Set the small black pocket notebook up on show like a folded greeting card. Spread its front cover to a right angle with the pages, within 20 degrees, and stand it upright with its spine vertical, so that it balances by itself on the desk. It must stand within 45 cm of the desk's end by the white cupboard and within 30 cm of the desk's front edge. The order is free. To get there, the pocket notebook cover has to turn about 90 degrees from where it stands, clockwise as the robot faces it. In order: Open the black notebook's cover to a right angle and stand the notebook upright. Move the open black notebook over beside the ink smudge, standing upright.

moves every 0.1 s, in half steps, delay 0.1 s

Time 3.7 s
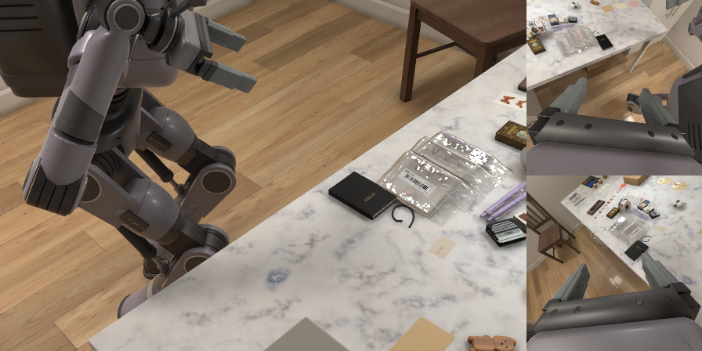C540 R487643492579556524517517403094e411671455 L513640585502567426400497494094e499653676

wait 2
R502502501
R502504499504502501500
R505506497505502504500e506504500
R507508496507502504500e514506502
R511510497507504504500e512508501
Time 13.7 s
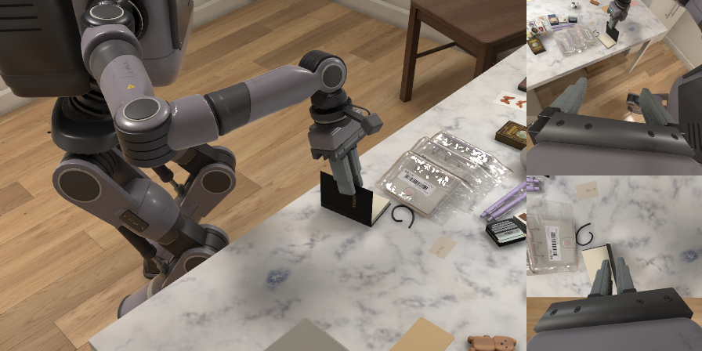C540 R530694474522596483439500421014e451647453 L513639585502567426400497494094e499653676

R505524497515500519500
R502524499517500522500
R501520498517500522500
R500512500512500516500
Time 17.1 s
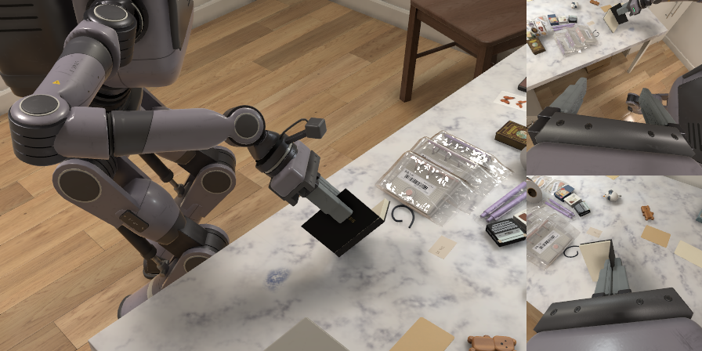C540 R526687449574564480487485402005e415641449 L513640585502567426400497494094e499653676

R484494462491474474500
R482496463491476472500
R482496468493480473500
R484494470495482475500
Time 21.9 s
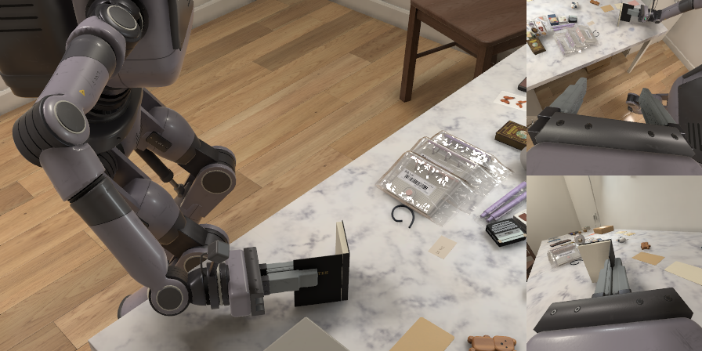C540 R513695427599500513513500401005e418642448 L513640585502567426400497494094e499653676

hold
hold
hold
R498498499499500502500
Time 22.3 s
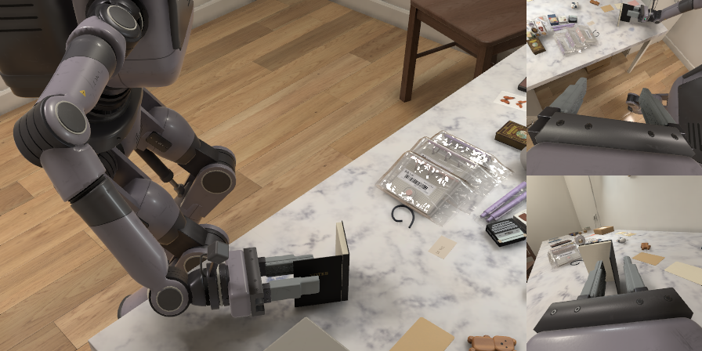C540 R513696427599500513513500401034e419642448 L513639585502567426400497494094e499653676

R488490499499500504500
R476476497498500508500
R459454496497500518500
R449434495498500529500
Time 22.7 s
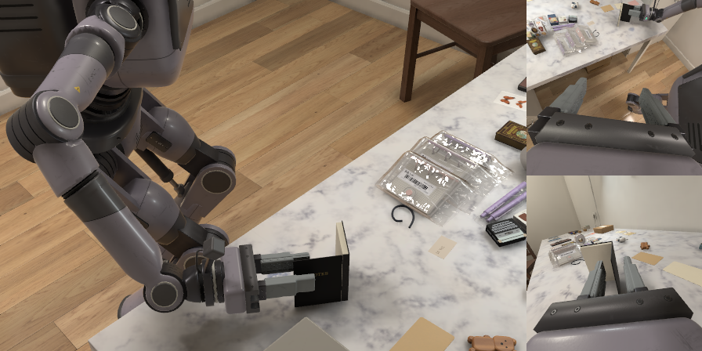C540 R510693426599503513513500401034e415639449 L513640585502567426400497494094e499653676

R447416495496500534500
R454412495496500536500
R466424496497500532500e479406542
R477444500496500526500e496428534
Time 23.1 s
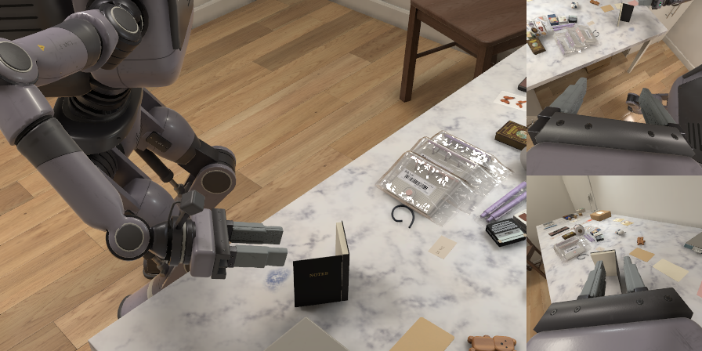C540 R500677425596526512512500401034e403618456 L513640585502567426400497494094e499653676

R488470499498500514500
hold
hold
hold
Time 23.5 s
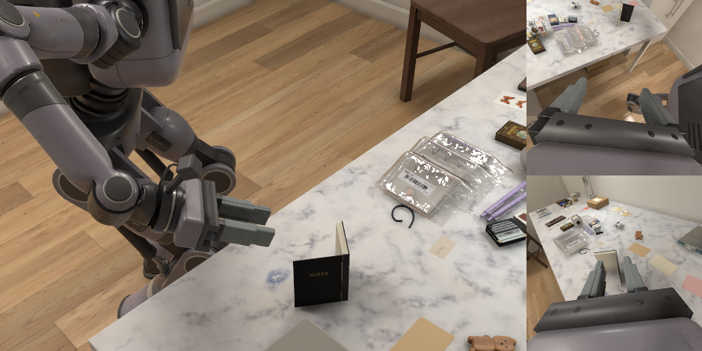C540 R496669425592538511512500401034e402608461 L513640585502567426400497494094e499653676

hold
hold
hold
hold
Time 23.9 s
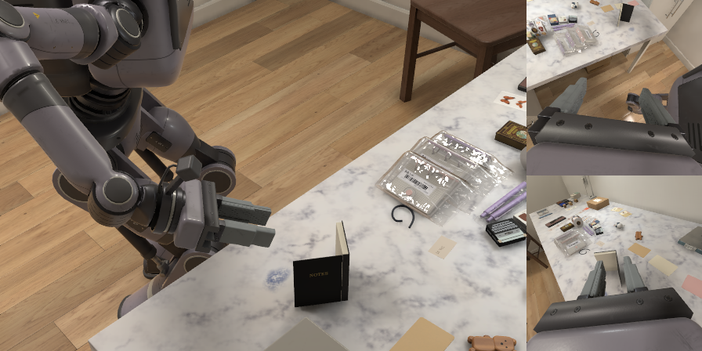C540 R496669425592537511512500401034e402609461 L513639585502567426400497494094e499653676

hold
hold
hold
hold
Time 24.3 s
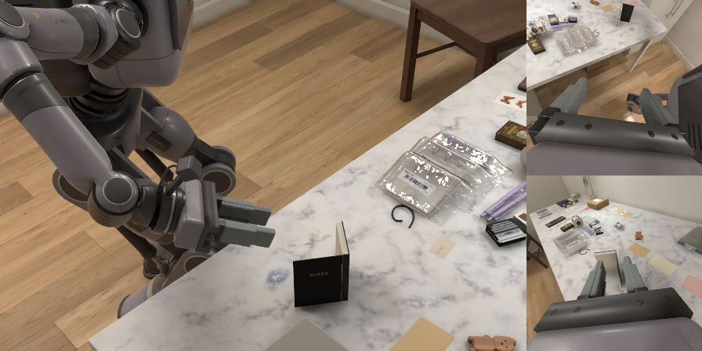C540 R496669424592537511512500401034e402609461 L513640585502567426400497494094e499653676

done
